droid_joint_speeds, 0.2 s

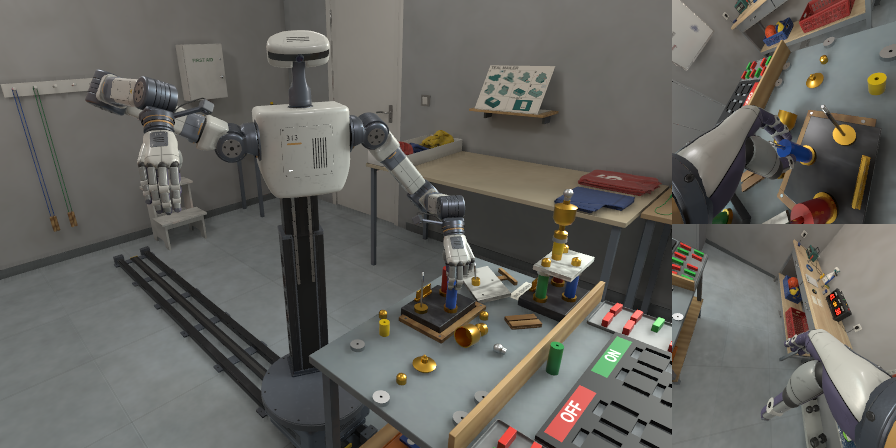R joints -8 119 22 112 100 -59 36, 502 -359 489, 0 0 -100, 100 0 0, 96, tips 15 -12 123, 21 106 124, 4 106 125, -13 107 122, -28 104 102. L joints -11 39 6 120 40 -68 0, 445 340 124, 2 2 -100, -97 25 -1, 21, tips 15 -29 124, 23 -63 125, 6 -65 125, -10 -43 56, -22 -41 51. Torso joints 808. Base. Camera 1416 -252 775, -89 23 -38, 26 96 -3

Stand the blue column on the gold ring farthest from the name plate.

[0.00, 0.00, 0.00, 0.00, 0.00, 0.00, 0.00, 0.00, 0.000, 0.000, 0.000, 0.000, 0.000, 0.000, 0.000, 0.000, 0.000, 0.000, 0.000, 0.000, 0.000, 0.000, 0.000, 0.00, 0.00, 0.00, 0.00, 0.00, 0.00, 0.00, 0.80, 0.005, 0.056, 0.015, 0.000, -0.019, 0.004, 0.000, -0.040, 0.015, 0.000, 0.000, 0.000, 0.000, 0.000, 0.000, 0.000, 0.000, 0.000, 0.00]
